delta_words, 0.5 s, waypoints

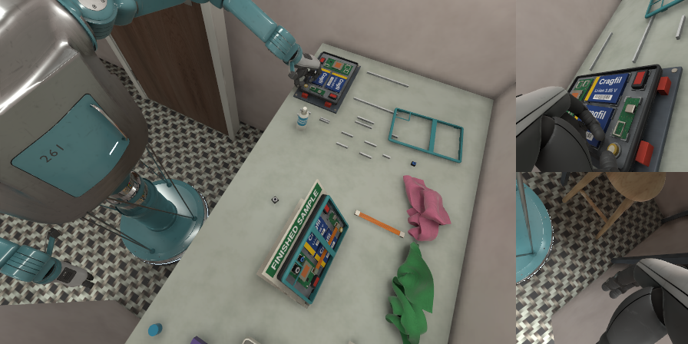R -604 831 56, -62 78 8, 72 61 -34, 96, tips 15 -12 123, 21 106 124, 4 106 125. L 163 667 682, 4 100 2, -90 4 -44, 9, tips 18 -29 107, 19 -61 108, 7 -44 64. Base. Camera 1544, -2 90 44, 100 2 0

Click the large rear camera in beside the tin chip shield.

R right 0 L left 63 up 31 near 72 ccw 2 open 2t500500500i499496500m500501509 B500500500
